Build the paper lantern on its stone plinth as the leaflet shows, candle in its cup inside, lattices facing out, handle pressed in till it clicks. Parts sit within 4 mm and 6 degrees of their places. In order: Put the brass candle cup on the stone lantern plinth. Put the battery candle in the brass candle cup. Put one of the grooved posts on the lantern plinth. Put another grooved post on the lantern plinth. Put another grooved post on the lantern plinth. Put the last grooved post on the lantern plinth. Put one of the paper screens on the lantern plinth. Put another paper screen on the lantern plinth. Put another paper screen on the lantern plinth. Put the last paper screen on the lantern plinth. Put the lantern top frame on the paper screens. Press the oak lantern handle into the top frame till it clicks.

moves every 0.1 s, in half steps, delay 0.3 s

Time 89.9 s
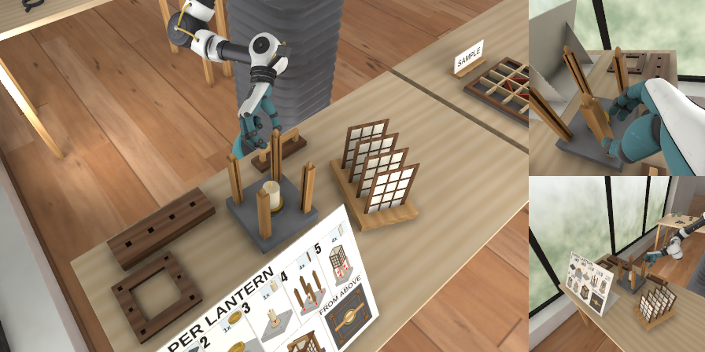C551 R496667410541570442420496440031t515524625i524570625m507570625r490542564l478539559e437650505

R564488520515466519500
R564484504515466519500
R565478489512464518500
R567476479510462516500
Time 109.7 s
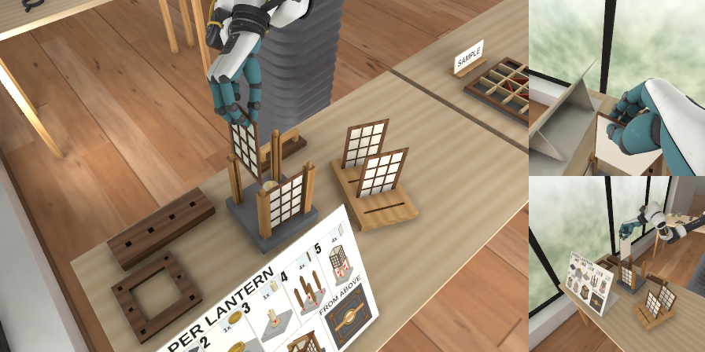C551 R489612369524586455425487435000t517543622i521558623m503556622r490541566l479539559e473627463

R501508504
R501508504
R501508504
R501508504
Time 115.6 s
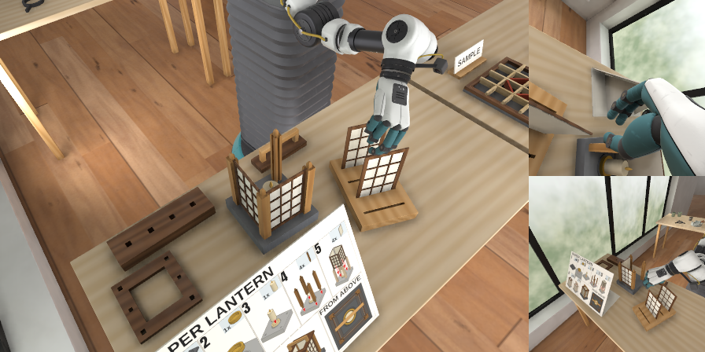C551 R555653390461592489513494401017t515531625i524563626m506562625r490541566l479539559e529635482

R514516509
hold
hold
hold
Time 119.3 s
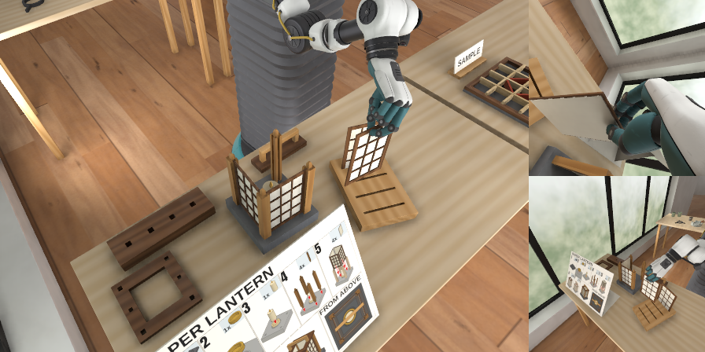C551 R550641390461587469562500421000t517542622i521557624m504556622r490541566l479539559e522639481

hold
hold
hold
hold
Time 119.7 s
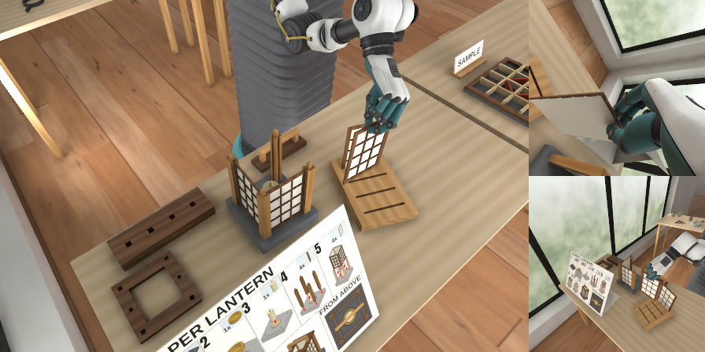C551 R549639390461587468564500423000t517542622i521557624m504556622r490541566l479539559e521640480

R498496502
R498496500
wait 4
B499498501
R501496504 B497496504
B495492507
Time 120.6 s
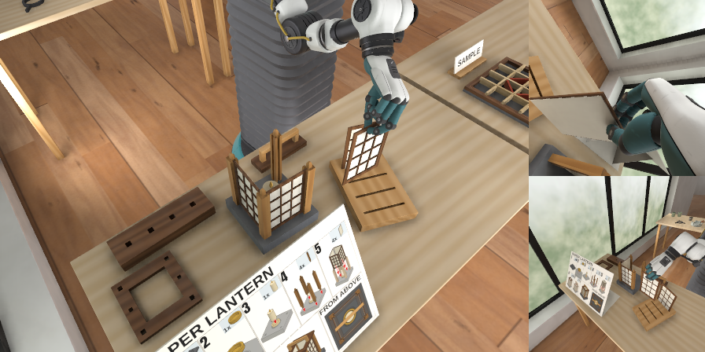C551 R549640390461587468564500423000t517542622i521557624m504556622r490541566l479539559e520640480

B493489511
B491485513
B489482516
B488479519
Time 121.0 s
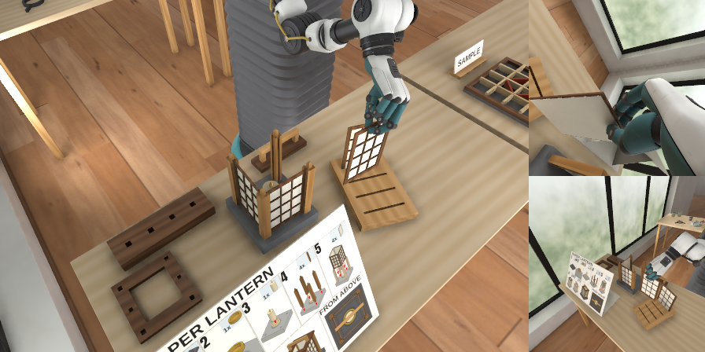C551 R549639390462587468565500424000t517542622i521557624m504556622r490541566l479539559e519640480

B486476522
B484473525
B482470527
B481467530
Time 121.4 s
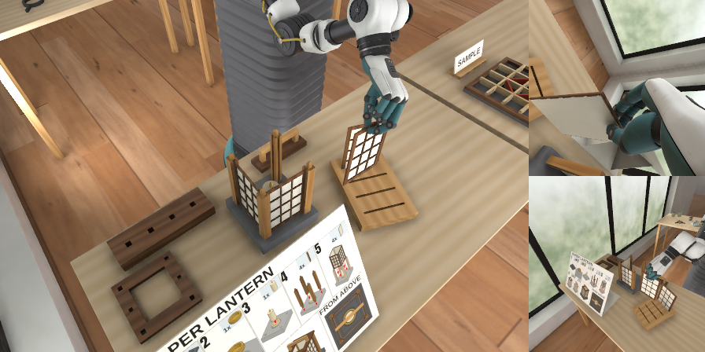C551 R549639390463587466568500427000t517542622i521557624m504556622r490541566l479539559e515640478

B480465532
B479464533
B477461535
B476459537
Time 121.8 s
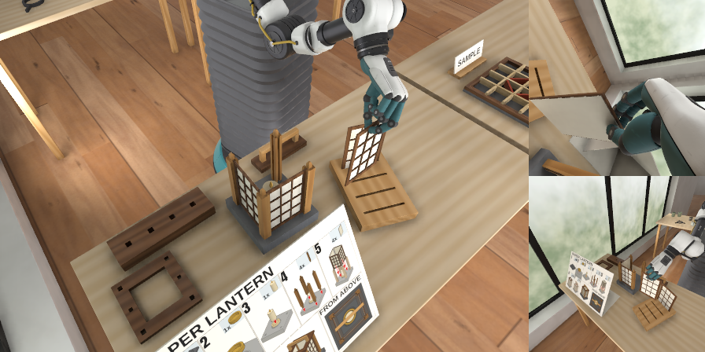C551 R549639390466587463574500433000t517542622i521557624m504556622r490541566l479539559e509640476

B475457539
B475456540
B474454541
B473453542
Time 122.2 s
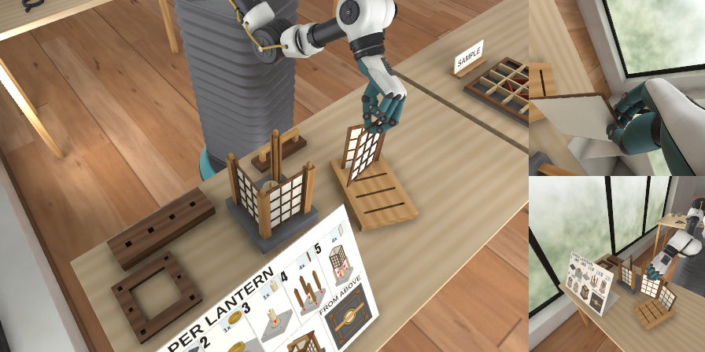C551 R549639390470587460580500441000t517542622i521557624m504556622r490541566l479539559e501640471

B473453543
B473453543
B473452543
B473452543
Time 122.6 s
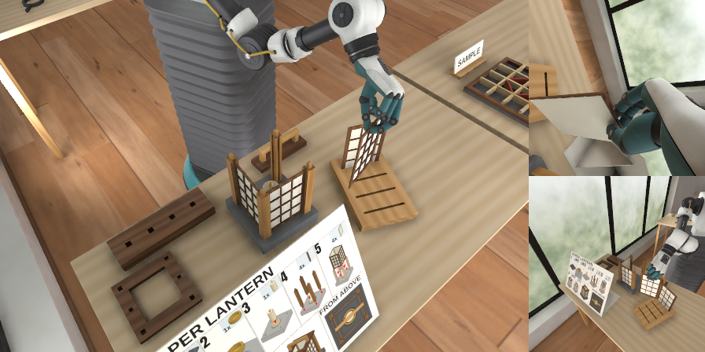C551 R549640390475587457587500450000t517542622i521557624m504556622r490541566l479539559e491640465

B473452543
B473453543
B473454542
B474455541
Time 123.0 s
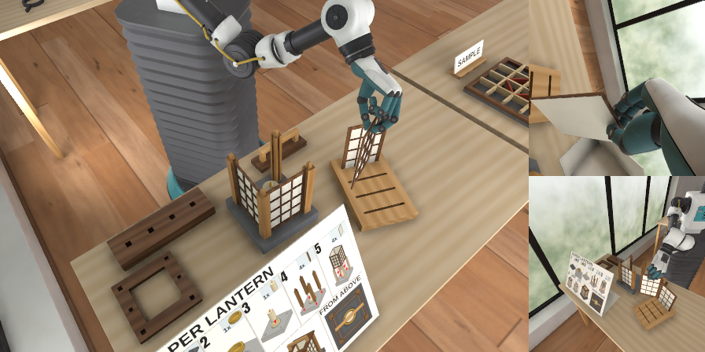C551 R549639390480587454592500461000t517542622i521557624m504556622r490541566l479539559e483640458

B475457538
B476458538
B477460537
B478462535
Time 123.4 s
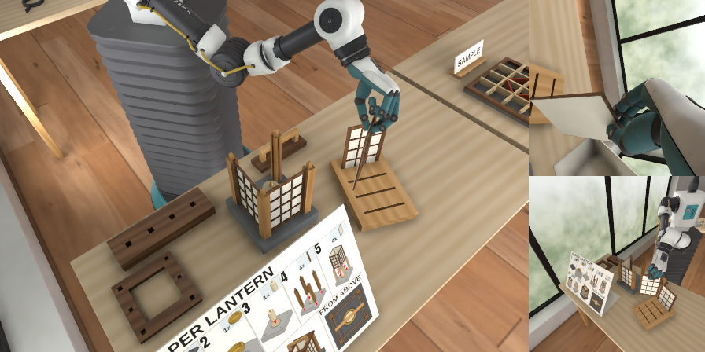C551 R549639390486587452596500473000t517542622i521557624m504556622r490541566l479539559e475639450

B479464532
B480466530
B482469528
B483472526
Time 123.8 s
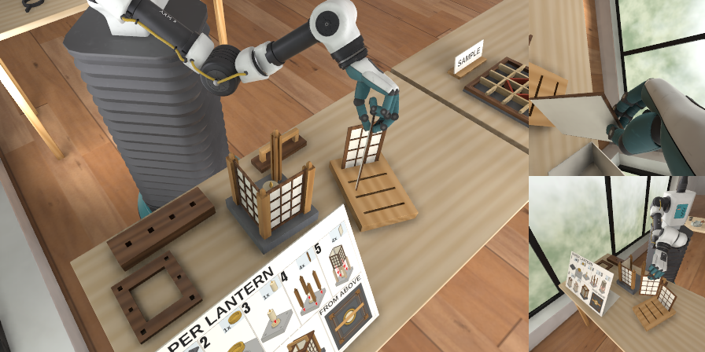C551 R549640390491587451598500483000t517542622i521557624m504556622r490541566l479539559e469639442

B485474524
B487478521
B489481517
B490484514
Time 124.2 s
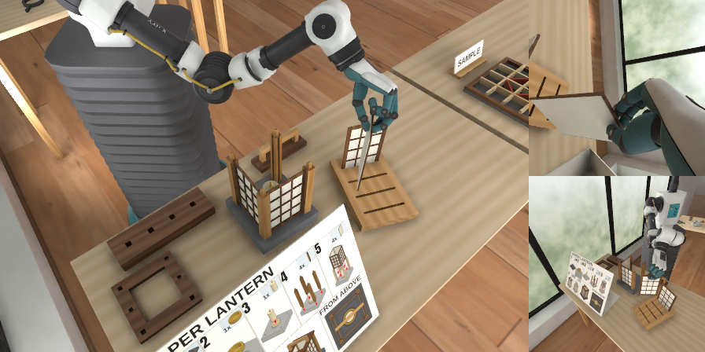C551 R549640390495587450600500490000t517542622i521557624m504556622r490541566l479539559e465639435

B492487511
B494491509
B497494506
hold
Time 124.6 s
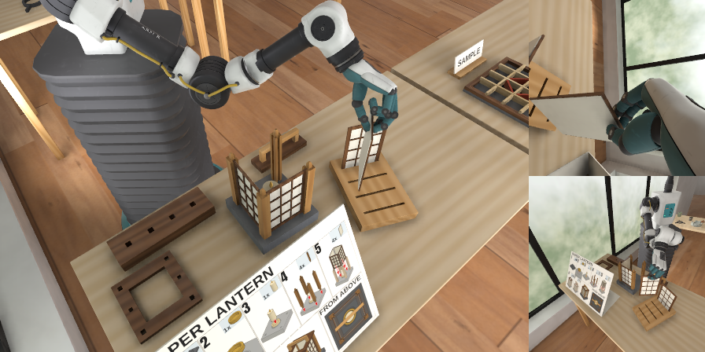C551 R549640390497587450600500495000t517542622i521557624m504556622r490541566l479539559e463639431

hold
hold
hold
hold
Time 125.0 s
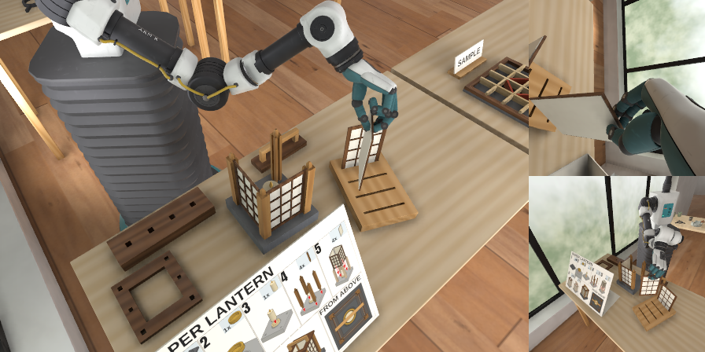C551 R549640390498587450600500497000t517542622i521557624m504556622r490541566l479539559e463639429

hold
hold
hold
R484480493500492500500
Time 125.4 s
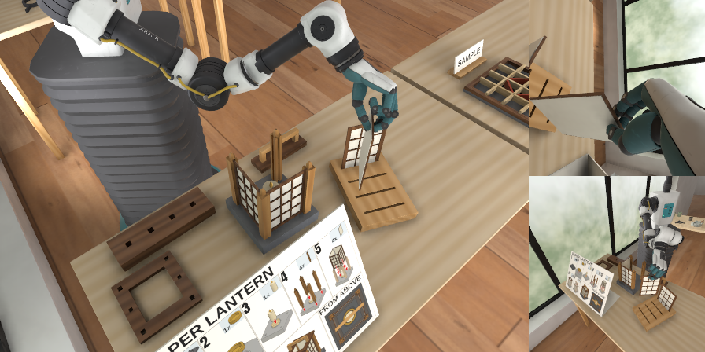C551 R549639390498587450600500497000t517542622i521557624m504556622r490541566l479539559e462640429

R468462485502482500500
R449442473502470500500
R438432471504464501500
R430422471502460502500
R427418475502460502500
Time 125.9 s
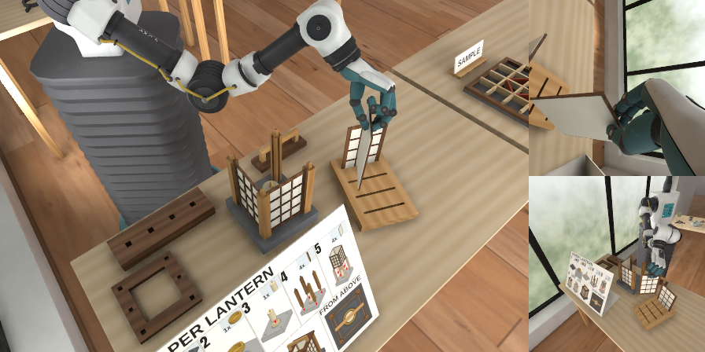C551 R547637389501587450600500502000t517542622i521557624m504556622r490541566l479539559e461640426

R426416482498460500500
R426414488496458499500
R423420497496458499500
R421432505498460498500
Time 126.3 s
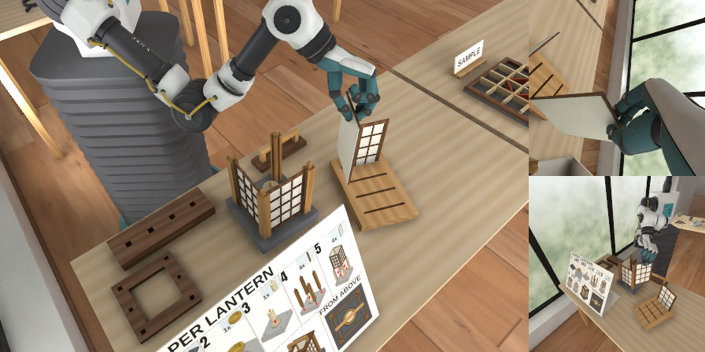C551 R535623383513587453596500527000t517542622i521557624m504556622r490541566l479539559e456639408

R427460521500464500500
R432486534503468503500
R445508539505474505500
R462520531505484505500
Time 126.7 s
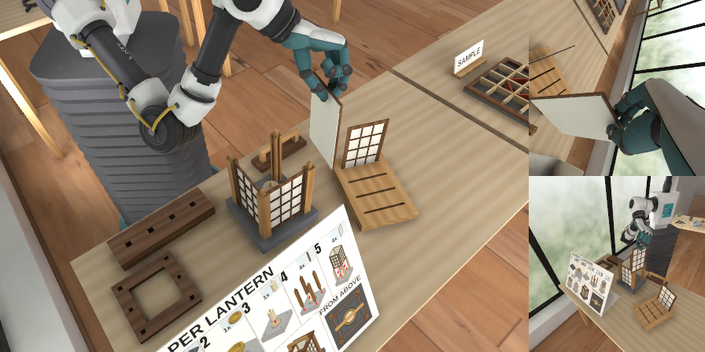C551 R521609382526586455586501552000t517542622i521557624m504556622r490541566l479539559e444630385

R481522523505490503500
R493512514504496501500
hold
hold
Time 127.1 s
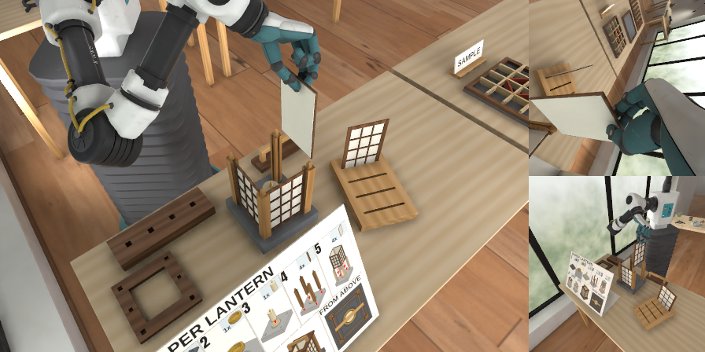C551 R510609387532587461575502566000t517542622i521557624m504556622r490541566l479539559e423617365

hold
hold
hold
R503496503
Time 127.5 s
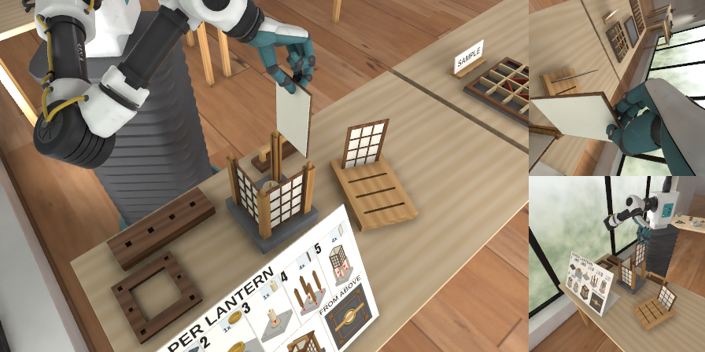C551 R509611389532587463574501567000t517542622i521557624m504556622r490541566l479539559e416611362

R509496504 B497500500
R515496505 B494500500
R519496504 B490500500
R521496503 B488500500
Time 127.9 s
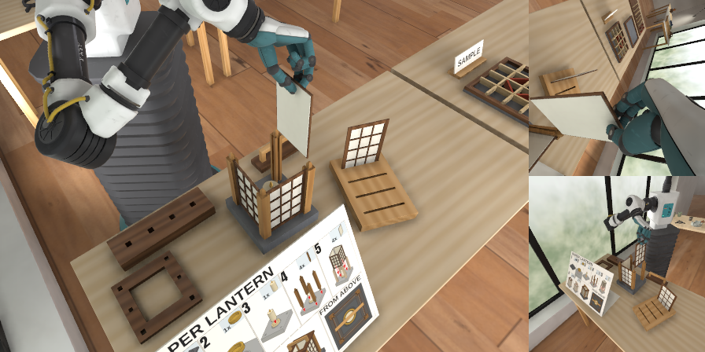C551 R509611389532587463574501567000t517542622i521557624m504556622r490541566l479539559e417611362

R526496505 B486500500
R528496504 B486500500
R530496504 B485500499
R528496504 B486500499
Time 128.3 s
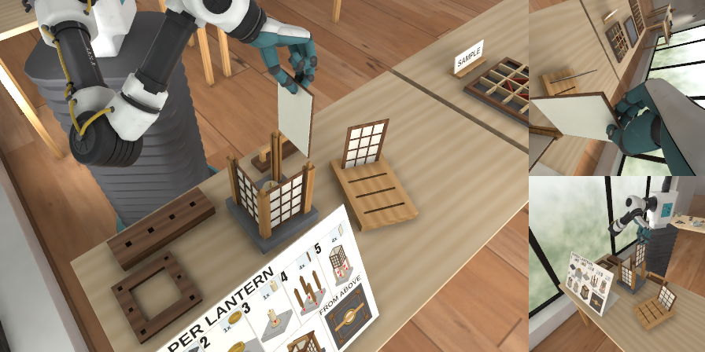C551 R509611389532588464574501567000t517542622i521557624m504556622r490541566l479539559e423621369

R526496505 B488500500
R519496504 B490500500
R515498503 B493500500
R507498503 B496500500
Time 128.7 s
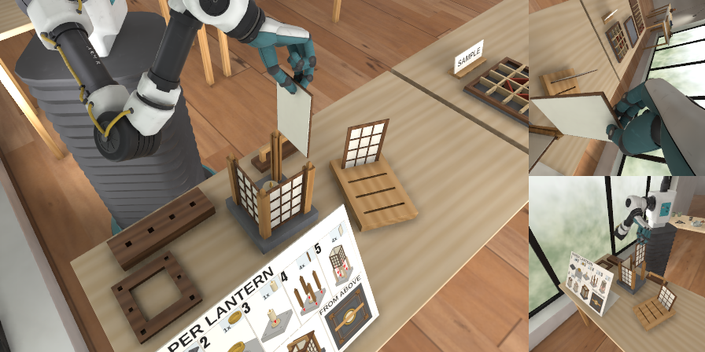C551 R509611389532588464574501567000t517542622i521557624m504556622r490541566l479539559e429628379

hold
hold
R501496504
hold
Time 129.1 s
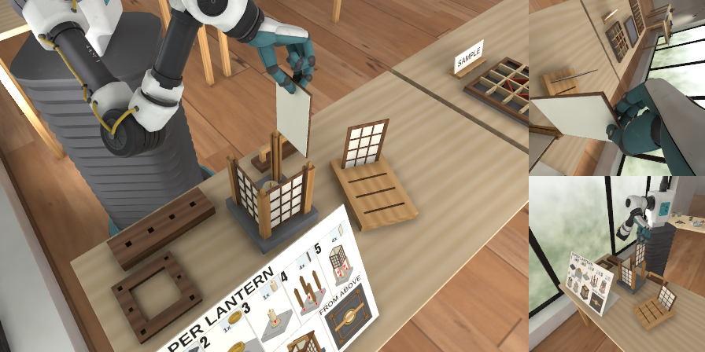C551 R509611389532587464574501567000t517542622i521557624m504556622r490541566l479539559e430630383

hold
hold
hold
R498498502500498500500
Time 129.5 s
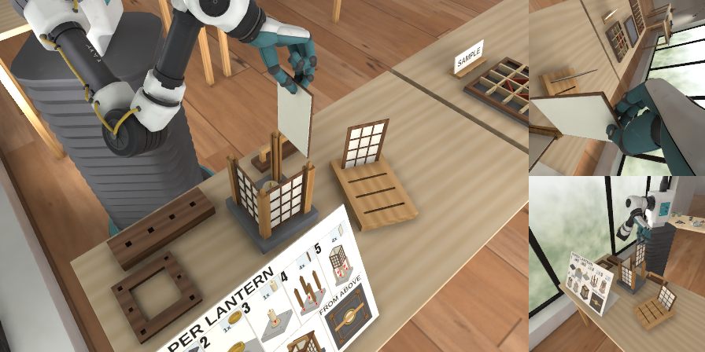C551 R509611389532587464574501567000t517542622i521557624m504556622r490541566l479539559e431630383

R498502502
R498506502
R498508502
R498508502
R497508503
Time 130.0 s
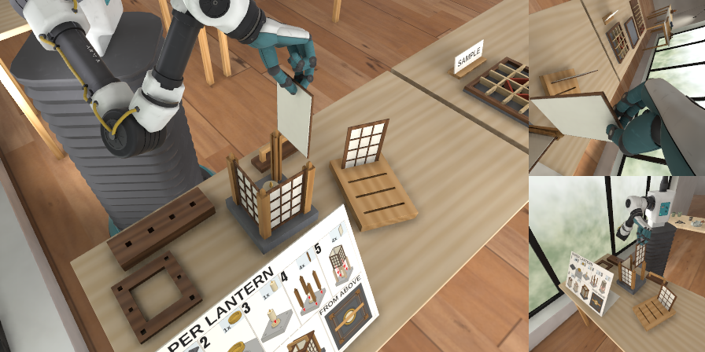C551 R509612389532588464573501568000t517542622i521557624m504556622r490541566l479539559e430630383

R497508503
R498508502
R498510502
R498510502
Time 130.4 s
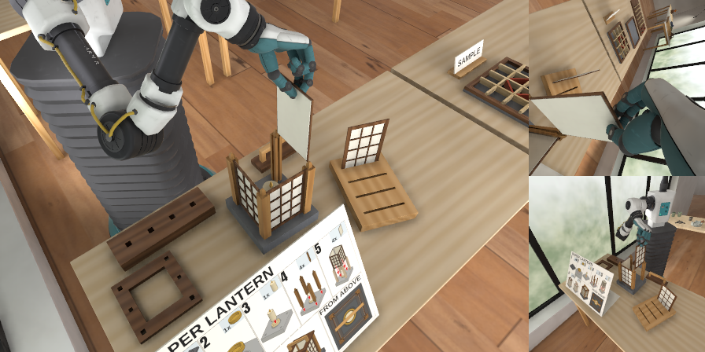C551 R509614389532588464573501568000t517542622i521557624m504556622r490541566l479539559e428631382

R498508502
R498508502
R499508504
R499510504
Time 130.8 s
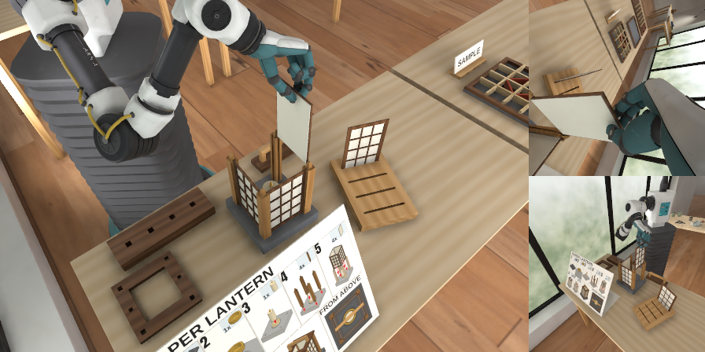C551 R509617389532588464573501568000t517542622i521557624m504556622r490541566l479539559e426632382

R499506504
hold
hold
hold
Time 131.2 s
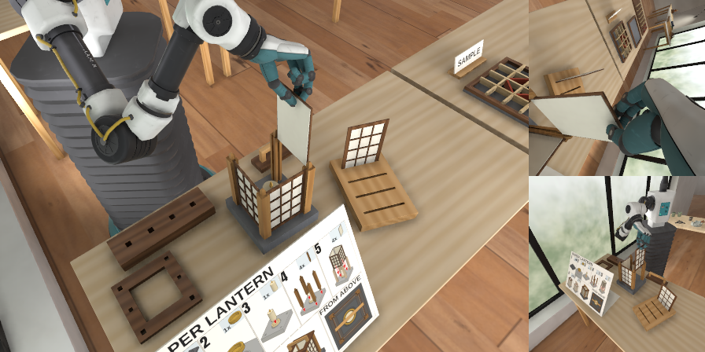C551 R509619389532588464573501568000t517542622i521557624m504556622r490541566l479539559e425633381

hold
hold
hold
R499496504
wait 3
R498522502
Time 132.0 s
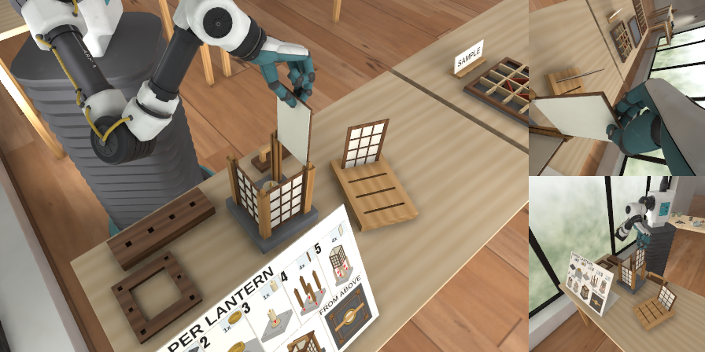C551 R509620389532588464573501568000t517542622i521557624m504556622r490541566l479539559e425633381

R498550502
R498572502
R498578502
R498580502
R498580502
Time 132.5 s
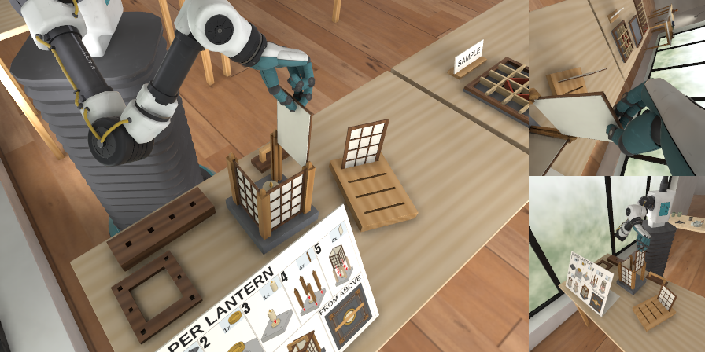C551 R509624389532588464573501568000t517542622i521557624m504556622r490541566l479539559e422635381

R498582502
R499580504
R498570502
R498560502
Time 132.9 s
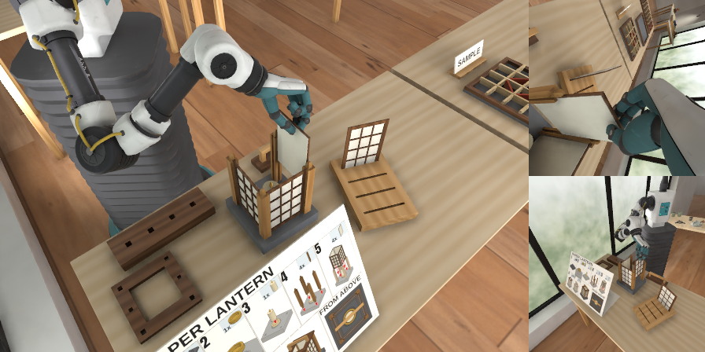C551 R509640389532588464573501568000t517542622i521557624m504556622r490541566l479539559e413641381

R498544502
R498530502
R498514502
hold
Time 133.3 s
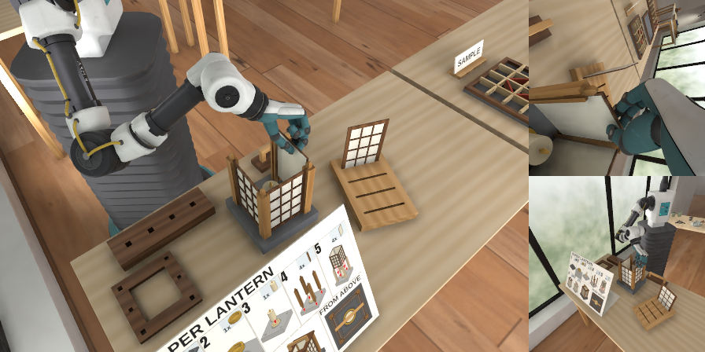C551 R509655389532588464573501568000t517542622i521557624m504556622r490541566l479539559e408647384

hold
Rt501509496i500495498m500496498
R498494502t500503499i500498500m500499500
R498474502t500499500i500501500m500501500
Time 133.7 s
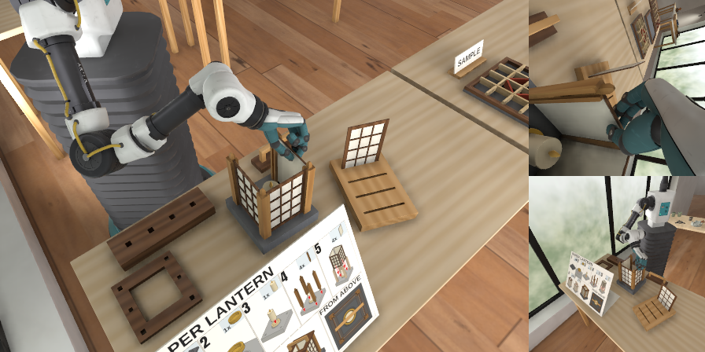C551 R509659389532587464573501568000t517542622i521557624m504556622r490541566l479539559e406649386

R501454504t500498500i500502500m500503500
R505442505500496500500m500502500
R508448508500492500500i500501500
R522462514498484498500m500498500
R533478521495476497500t499495501i501500500m501501501
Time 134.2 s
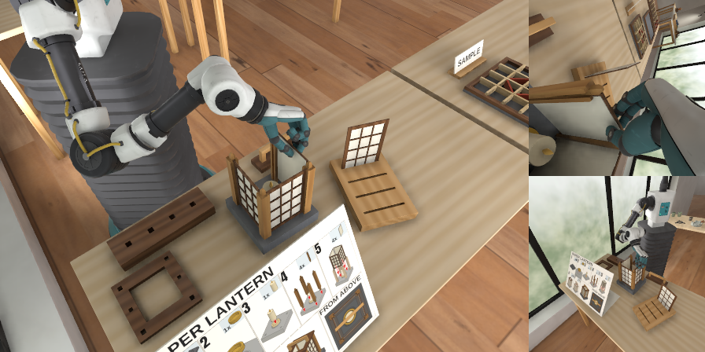C551 R509654389532588464573501568004t517540622i521559624m504558622r490541566l479539559e407648385

R545492529495468497500t499493502i501502501m502503502
R550496530495466497500t499493502i502503502m502505503
R553500533495462495500t499495501i501503501
R551502534495462495500m501503501
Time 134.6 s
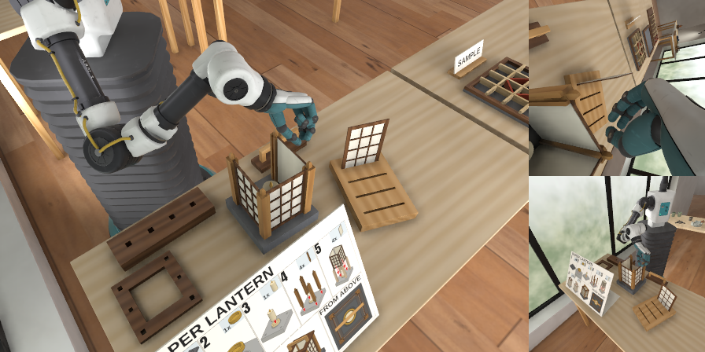C551 R514648392537587467565502576006t516537623i522559624m504558622r490541566l479539559e414646386

R546504531495466495500i501501500
R543502527497470495500
R532502524497476495500
R523500519499482494500
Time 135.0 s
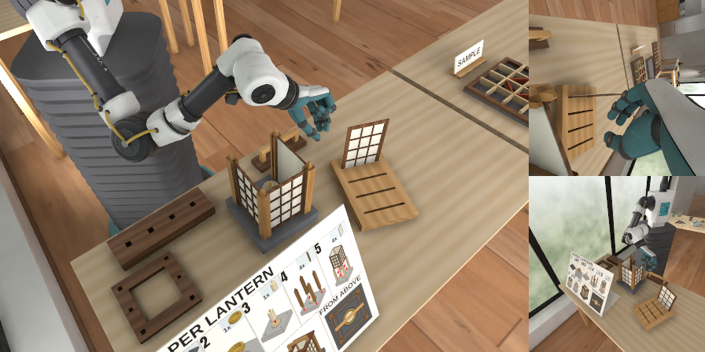C551 R525649398547585474544503590016t515531624i523562625m506563625r490541566l479539559e426646395

hold
R501496506500496500500
R498496502
hold
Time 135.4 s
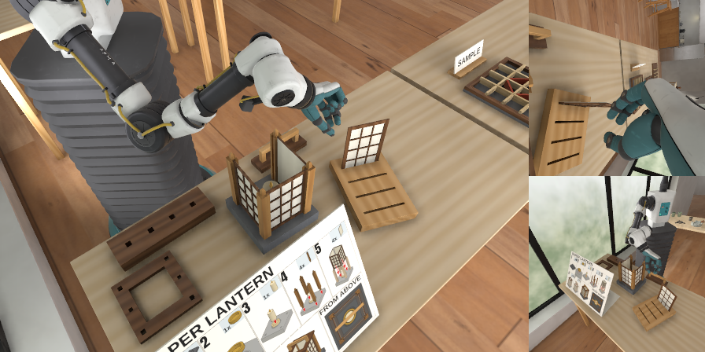C551 R532650402553583481530503595017t515531624i524563625m506563625r490541566l479539559e433644400

hold
B503500500
B512499500
B523497501
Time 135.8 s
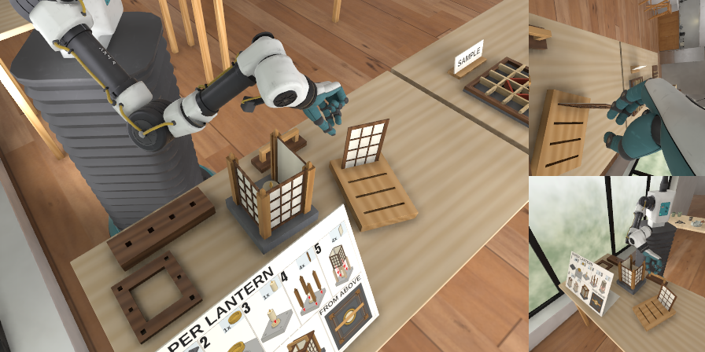C551 R532650402553583481529503596017t515531624i524563625m506563625r490541566l479539559e434644401

B529497501
R510504500500500500500 B527497501
B519498501
hold
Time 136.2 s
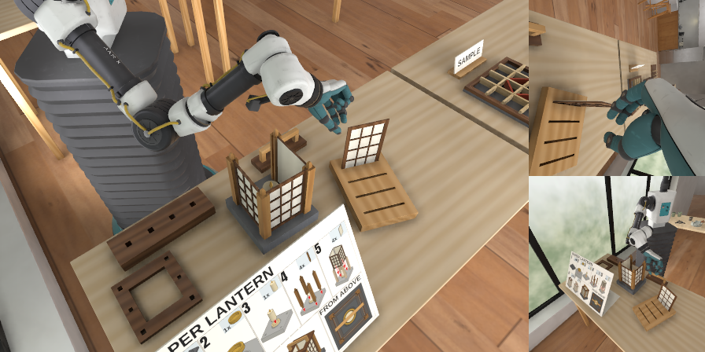C551 R537649402553582481529503596017t515531624i524563625m506563625r490541566l479539559e438644401

hold
hold
hold
hold
